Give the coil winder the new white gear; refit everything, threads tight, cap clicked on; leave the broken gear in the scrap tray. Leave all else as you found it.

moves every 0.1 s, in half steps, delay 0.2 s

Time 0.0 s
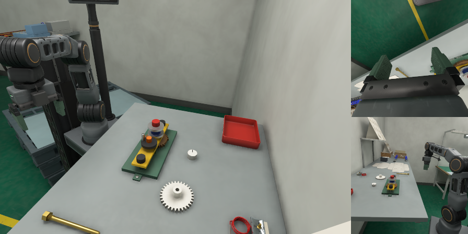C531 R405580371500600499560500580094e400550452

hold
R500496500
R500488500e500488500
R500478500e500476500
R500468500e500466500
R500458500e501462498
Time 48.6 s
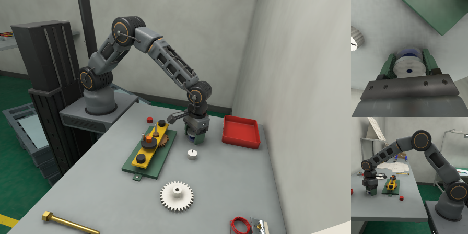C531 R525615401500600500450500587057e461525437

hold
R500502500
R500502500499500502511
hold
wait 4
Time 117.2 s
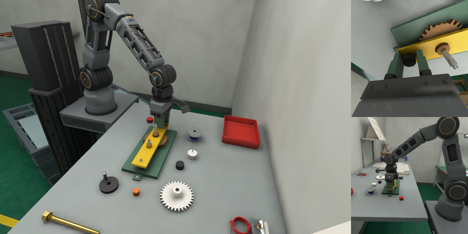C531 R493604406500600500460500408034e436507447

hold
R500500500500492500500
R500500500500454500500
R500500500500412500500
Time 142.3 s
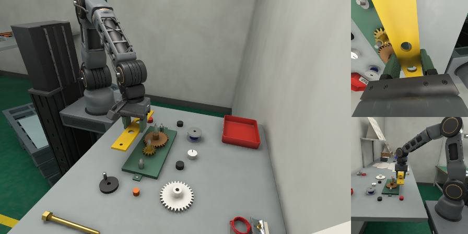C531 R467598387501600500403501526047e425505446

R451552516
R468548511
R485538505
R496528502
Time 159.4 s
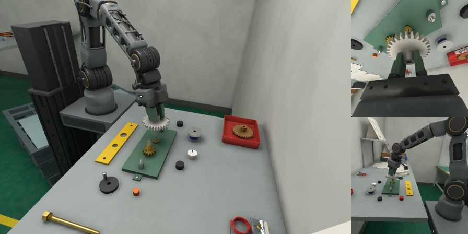C531 R489586389520597484563500578023e425504452

R499520502
R500518500
R500510500
R500504500
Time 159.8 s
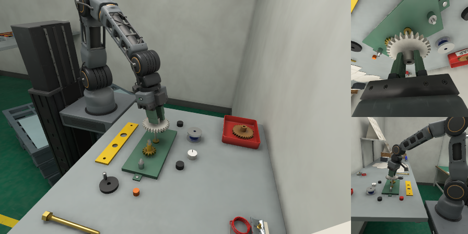C531 R489589389520597484563500578023e426504451

hold
hold
R500518500
R500538500
R500550500
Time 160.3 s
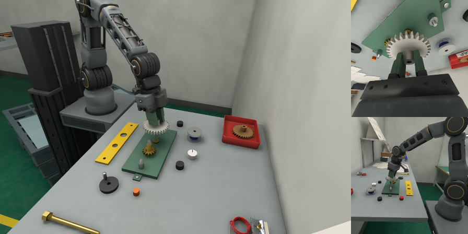C531 R489591389520597484563500578023e427504450

R500550500
R499540502
R499530502
R500522500
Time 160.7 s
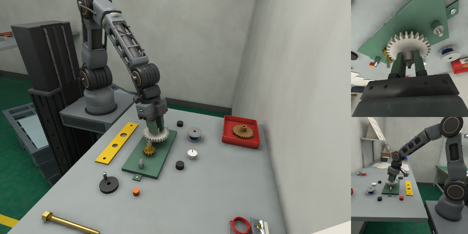C531 R489601389520597484563500578023e431506446

R500518500
R500510500
hold
hold
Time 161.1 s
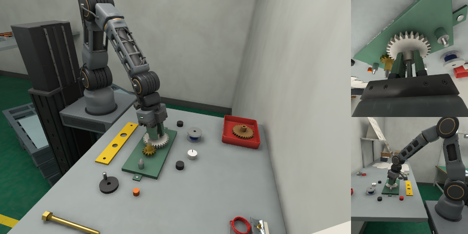C531 R489606389520597484563500578023e432507445

R500502500500500500511
hold
hold
hold
hold
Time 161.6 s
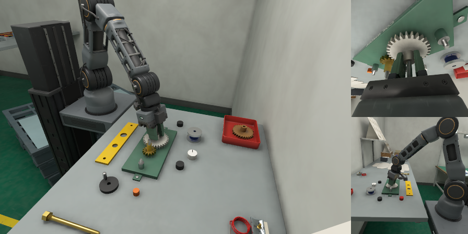C531 R489606389520597484563500578028e432507444

hold
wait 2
R500480500
R500460500
R500440500
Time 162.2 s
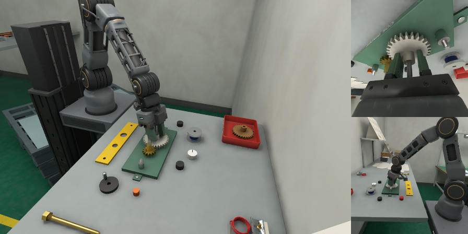C531 R489605389520597484563500578034e432507445

R498430499502498501530
R493438500502486501500
R485458503502472504500
R480480502502466504500
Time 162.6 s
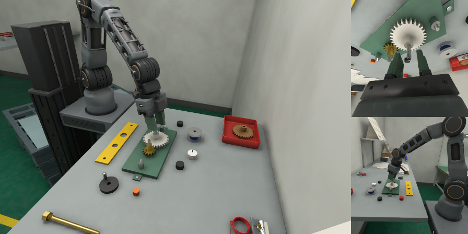C531 R488591389521597485559500581037e426504450

R478498501502466504500
R477508503502464504500
R477510503501464505500
R477510503501464505500
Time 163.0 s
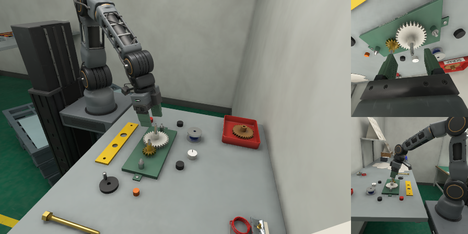C531 R484589390521597492536500593064e424504451

R477512503501464505500
R477512503501464505500
R477512503500464504500
R476514502500464504500
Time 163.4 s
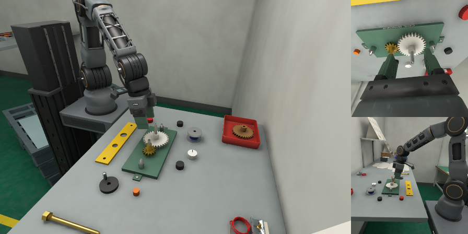C531 R479591390519598498512500599064e424504450

R476514502500464504500
R477514503500464504500
R478512501500464504500
R477514500499464506500
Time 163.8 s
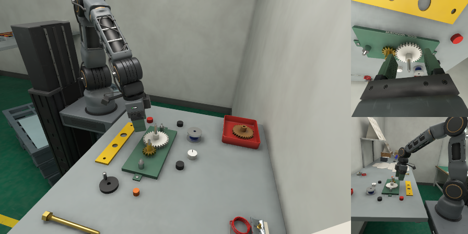C531 R474595391515599503481500598064e423504449

R476514502499464506500
R477514503500464504500
R477514503498464503500
R477514500498464503500
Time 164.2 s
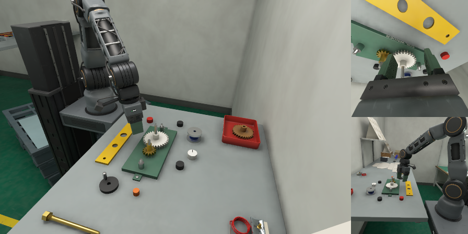C531 R468598391510599505455500589064e424504448

R477514500497464505500
R476514502497464505500
R478514501496464502500
R478514501496466502500
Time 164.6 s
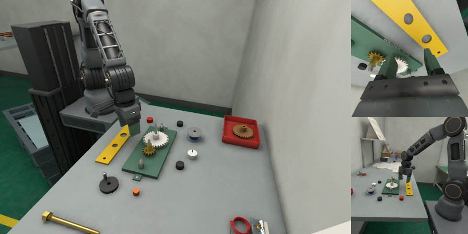C531 R463601391505600505432500573064e423504448

R477514500496464502500
R477514500496464502500
R477514500496464502500
R478518501496464502500
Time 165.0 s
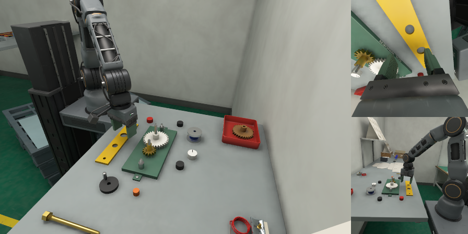C531 R458604392502600503414500551064e422504448

R478522501496468502500
R484526500496476502500
R491528499497484501500
R497518501498492499500
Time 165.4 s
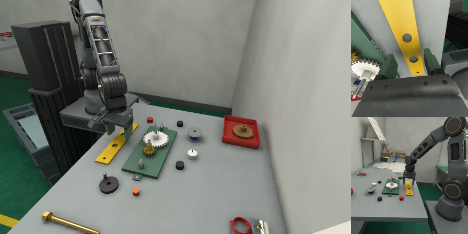C531 R454609392500600501405500530064e422504447

hold
R499500502500500500500
hold
hold
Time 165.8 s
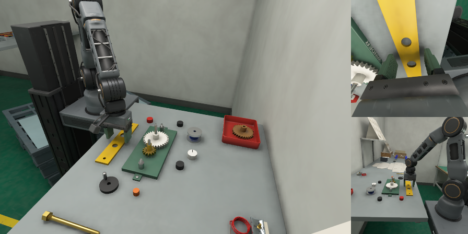C531 R453611392500600500403500526064e423505446

R500508500
R500516500
R500518500
R500516500
hold
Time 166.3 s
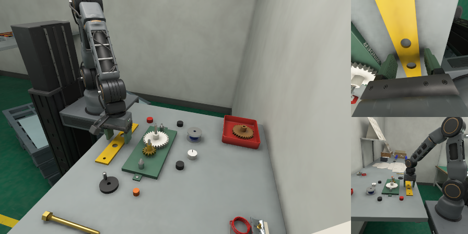C531 R453614392500600500403500526064e424505444

R501502498
R501500498500500500460
R500500500500500500460
R500500500500500500460
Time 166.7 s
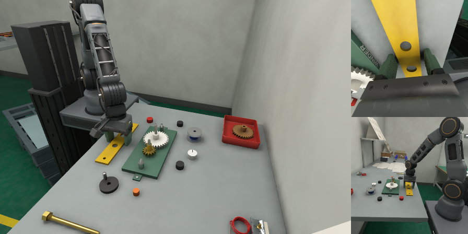C531 R453615392500600500403500526064e424506443

hold
R500500500
R500500500500500500460
R500500500500500500490
R500500500500500500490
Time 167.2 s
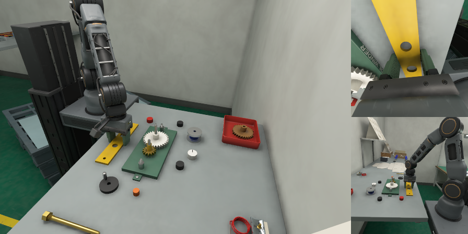C531 R453615392500600500403500526048e424506443

R500500500500500500490
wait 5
R505478499
R514456496
R537440489
R558434481
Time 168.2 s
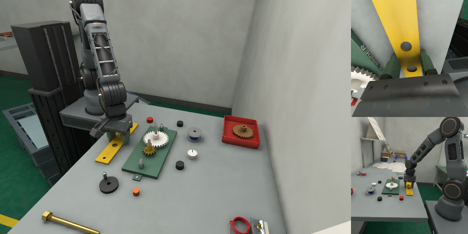C531 R454612391500600500403500526047e423505446

R570432476
R571436477
R574440476
R575446475
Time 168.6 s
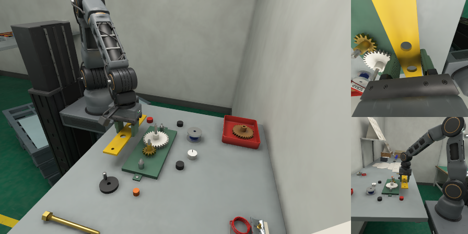C531 R467598387500600500403500526047e426505446

R572474475
R565506480
R539534488
R511546497
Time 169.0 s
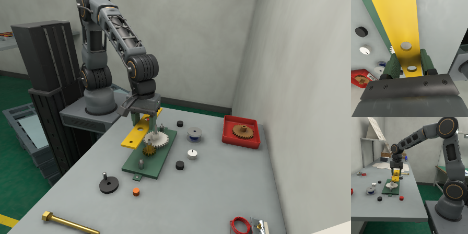C531 R483590382500600500403500526047e434509440

R497542501
R497528501
R500514500
hold
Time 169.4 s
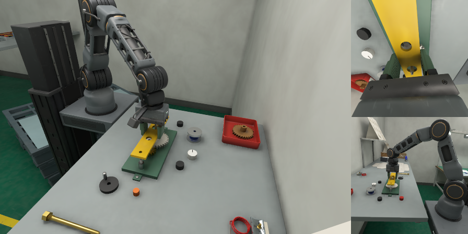C531 R486599381500600500403500526047e437511437

hold
R499506502
R499514502
R500518500
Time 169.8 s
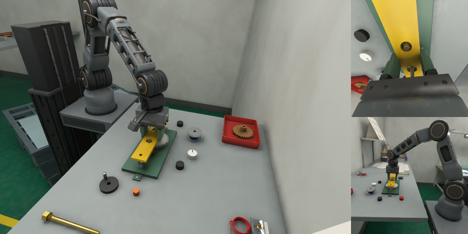C531 R486600381500600500403500526047e437511437

R500518500
R500518500
R500518500
hold
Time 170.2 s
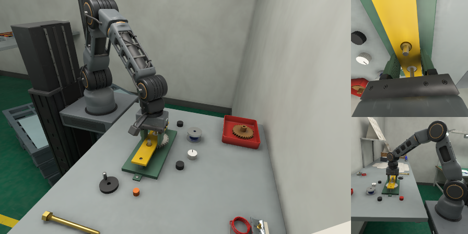C531 R486605381500600500403500526047e438512435

R499502502
hold
hold
R500502500500500500510
hold
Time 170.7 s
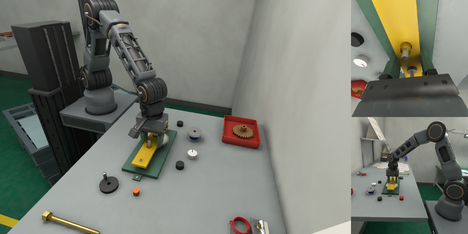C531 R486606381500600500403500526047e439512435

hold
hold
hold
hold
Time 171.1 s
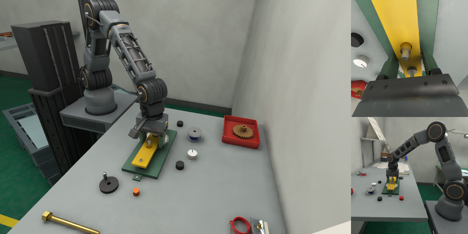C531 R486606381500600500403500526057e439512435

R500474500
R502448504500500500485
R512428519500498500500
R524424538499496502500
R539448560499492502500
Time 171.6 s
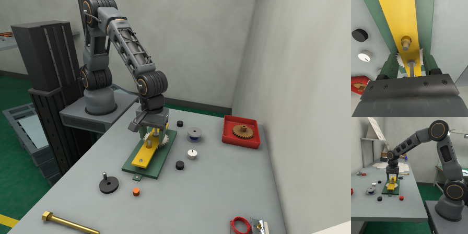C531 R487597383500600500403500525057e436510439

R548482577500490500500
R552514582500490500500
R550534581500490500500
R548546579503488499500
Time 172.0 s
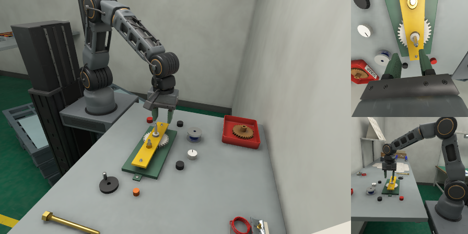C531 R497591399500600499402500519042e436508446

R548548579503490499500
R547548578500490500500
R544550572500490500500
R530548548501494498500
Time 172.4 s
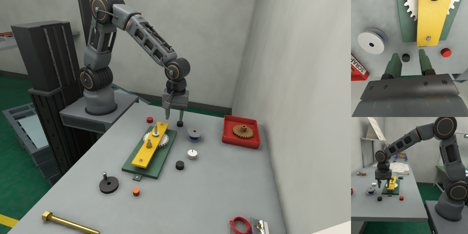C531 R507601416499600500401499511042e443509449

R516540524
R504524509
R501508503500498500500
hold
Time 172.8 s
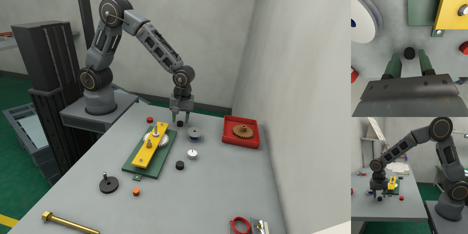C531 R512610423500600500400500508042e448512450

hold
R500510500
R500522500
R500526500
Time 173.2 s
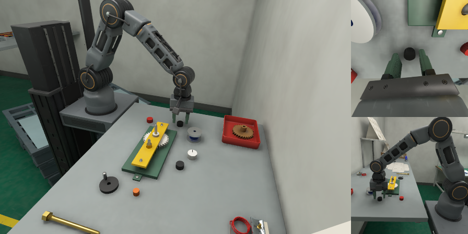C531 R512610423500600500400500507042e448512450

R500520500
R500512500
hold
hold
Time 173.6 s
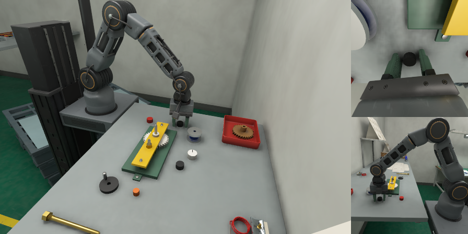C531 R512615423500600500400500508042e451514449

R500498500500500500460
R500498500500500500460
R500500500500500500460
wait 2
R500500500500500500467
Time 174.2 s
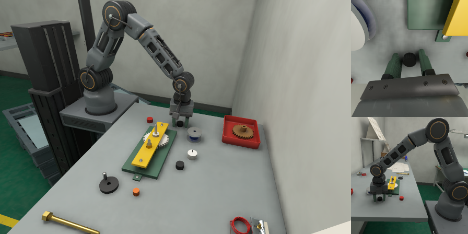C531 R512615423500600500400500508033e451514449

hold
hold
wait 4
R498474496
R490448489500498500500
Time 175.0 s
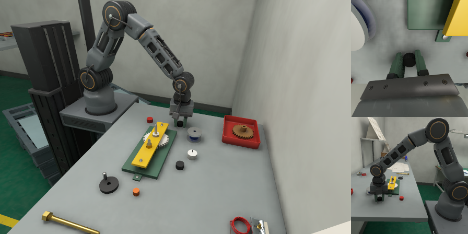C531 R512615423500600500400500508027e451514449

R466438471500492500500
R445440451500484500500
R432450439500480500500
R428468437502480501500
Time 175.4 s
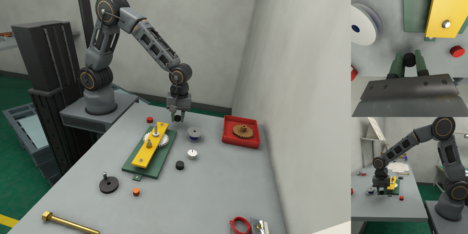C531 R505603417500600500400500501027e441509450

R445494451502486501500
R468514472499492502500
R487516487
hold
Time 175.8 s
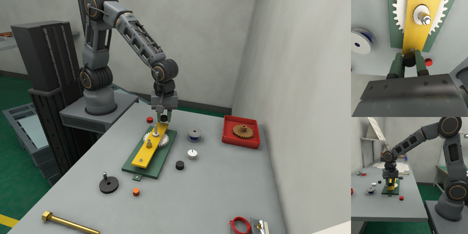C531 R493600407500600500400500490027e435507448

hold
R500500500
hold
R500504500
R500508500
R500510500
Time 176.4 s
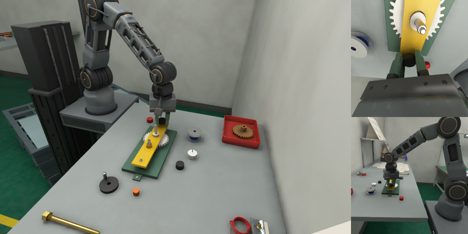C531 R493602406500600500401500490027e435507448

R500508500
R500506500
hold
hold
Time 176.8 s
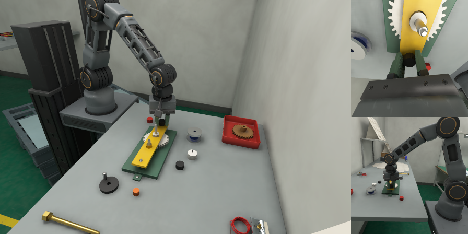C531 R493603406500600500401500490027e436507448

R500502500500544500500
R500502500500588500500
R500502500500604500500
R500502500498606499500
R500502500498608499500
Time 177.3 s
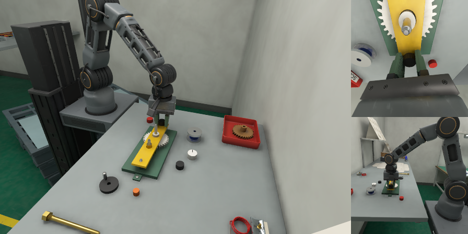C531 R493603406500600500402500522027e436507448

R500502500500606500500
R500502500500606500500
R500502500498606499500
R500502500497606501500
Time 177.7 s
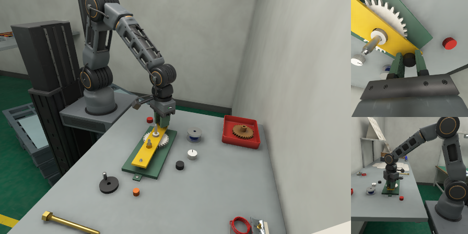C531 R493603406500600500457500590027e436507448

R500502500499606502500
R500502500497604501500
R500502500497604501500
R500502500500606500500
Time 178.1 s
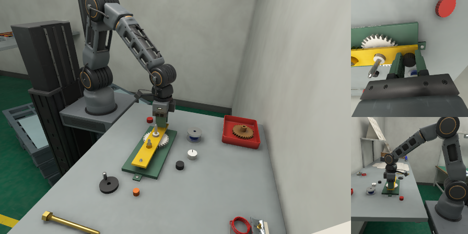C531 R493603406500600500535500594027e436507448

R500502500497606501500
R500502500497606501500
R500502500500606500500
R500502500500606500500
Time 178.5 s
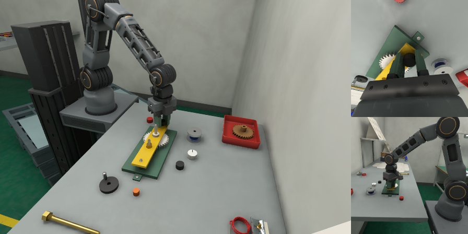C531 R493603406500600500592500540027e436507448

R500502500499606502500
R500502500499604502500
R500502500499606502500
R500502500499606502500
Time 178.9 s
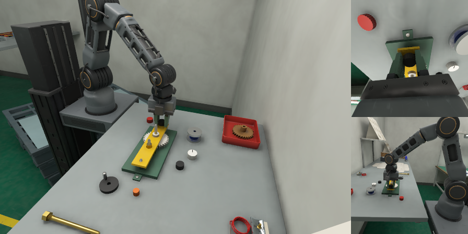C531 R493603406500600500592500462027e436507448

R500502500499606502500
R500502500499604502500
R500502500499604502500
R500502500500606500500
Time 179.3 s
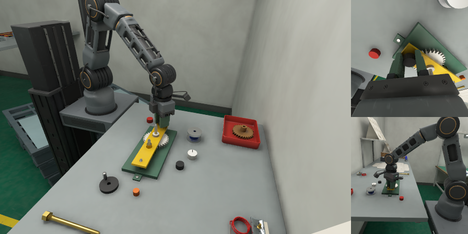C531 R493603406500600500537500407027e436507448

R500502500500598500500
R500502500499562502500
hold
hold
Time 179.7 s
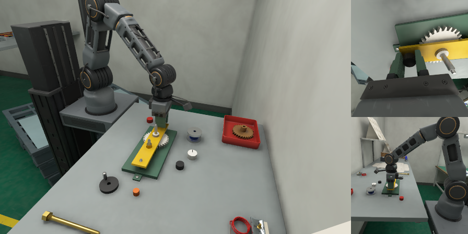C531 R493603406500600500465500406027e436507447

hold
R500502500500500500510
R500502500500500500506
hold
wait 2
